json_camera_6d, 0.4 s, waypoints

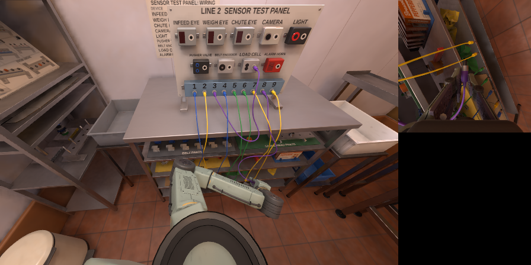R 302 278 741, 13 3 99, -36 93 2, 13. Base. Head 10 45. Camera 1313, 0 -71 -71
{"arm": {"position": [0.302, 0.278, 0.741], "rotation": [0.924, 0.360, -0.131, -0.360, 0.933, 0.021], "gripper": 0.013}, "base": [0.000, 0.000, 0.000], "head": [0.173, 0.785]}

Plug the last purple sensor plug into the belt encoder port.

{"arm": {"position": [0.278, 0.206, 0.658], "rotation": [0.976, 0.008, -0.217, -0.047, 0.983, -0.177], "gripper": 0.000}, "base": [0.000, 0.000, 0.000], "head": [0.172, 0.784]}
